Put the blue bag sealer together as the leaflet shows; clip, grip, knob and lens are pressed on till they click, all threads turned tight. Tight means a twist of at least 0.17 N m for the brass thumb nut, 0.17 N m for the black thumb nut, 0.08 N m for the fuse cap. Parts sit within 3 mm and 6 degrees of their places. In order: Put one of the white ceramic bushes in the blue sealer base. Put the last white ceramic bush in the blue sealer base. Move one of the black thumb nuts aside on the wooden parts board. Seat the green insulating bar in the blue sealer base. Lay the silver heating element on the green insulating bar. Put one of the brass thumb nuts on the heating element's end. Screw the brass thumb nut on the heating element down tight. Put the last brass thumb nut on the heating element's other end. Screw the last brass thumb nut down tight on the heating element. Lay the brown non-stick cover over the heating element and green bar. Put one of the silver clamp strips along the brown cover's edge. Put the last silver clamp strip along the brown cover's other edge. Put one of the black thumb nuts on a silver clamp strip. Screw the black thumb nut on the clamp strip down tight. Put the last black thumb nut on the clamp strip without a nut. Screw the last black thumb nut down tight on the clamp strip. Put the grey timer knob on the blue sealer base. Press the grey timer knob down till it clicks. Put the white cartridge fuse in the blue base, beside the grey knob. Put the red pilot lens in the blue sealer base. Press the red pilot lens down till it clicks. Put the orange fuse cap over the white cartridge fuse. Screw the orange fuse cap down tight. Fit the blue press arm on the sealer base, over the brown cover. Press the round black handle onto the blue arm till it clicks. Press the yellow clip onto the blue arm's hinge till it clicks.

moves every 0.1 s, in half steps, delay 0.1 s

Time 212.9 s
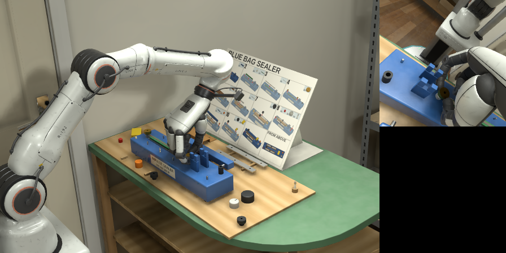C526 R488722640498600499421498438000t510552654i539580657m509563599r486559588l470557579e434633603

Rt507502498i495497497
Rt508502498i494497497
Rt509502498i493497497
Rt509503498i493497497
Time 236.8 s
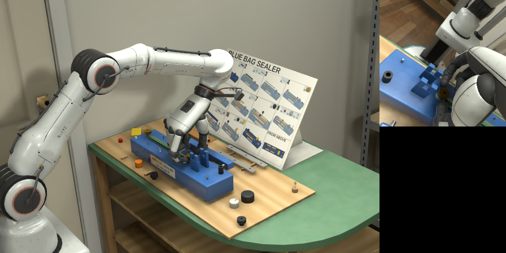C526 R488722640498600499421498438014t517542655i533590657m509563599r486558589l470557580e434633603

Rt499507499i501493498
Rt504508499i496492498
Rt506508499i495492498
Rt506505499i496495498
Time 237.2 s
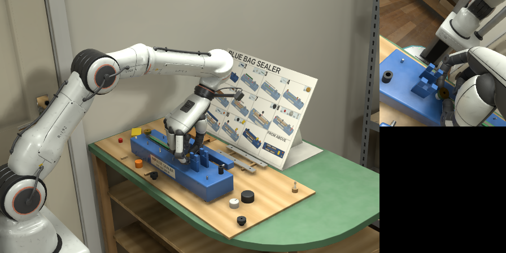C526 R488722640498600499421498438000t510551654i539582656m509563599r486558589l470557580e434633603

Rt506504499i496496498
Rt507503498i495496497
Rt509503498i495497497
Rt510503497i494497497
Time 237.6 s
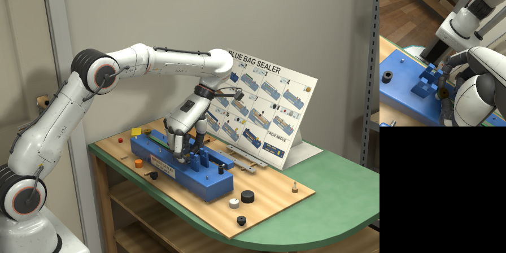C526 R488721640498600499421498438002t512550655i536583657m509563599r486558589l470557580e434633603

Rt510504498i493496498
Rt510504498i494495498
Rt508505498i496495498
hold
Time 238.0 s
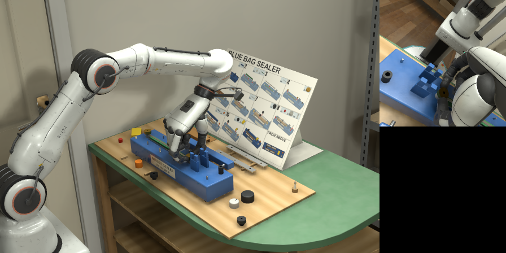C526 R488722640498600499421498438007t522547655i528586657m509563599r486558589l470557580e434633603

Rt502497500i498502500
Rt501495500i499505500
Rt500495500i500505500
Rt494497500i505503500
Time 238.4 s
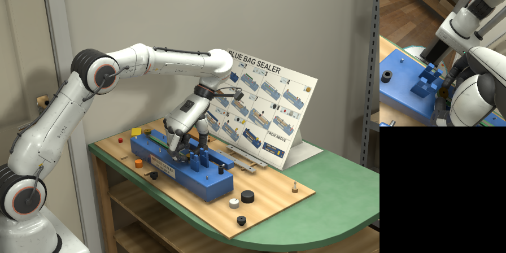C526 R488722640498600498421498438012t526543655i525589657m509563599r486558589l470557580e434633603

Rt487501500i511499500
Rt484505500i514495500
Rt489507500i511493500
Rt496507499i504493499
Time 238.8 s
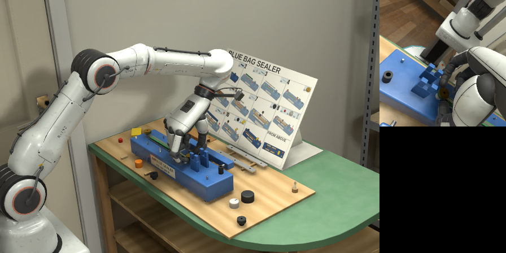C526 R488722640498600499421498438012t513543655i536589657m509563599r486558589l470557580e434633603

Rt503508499i498492498
Rt506508498i495492497
Rt506505499
Ri496496498
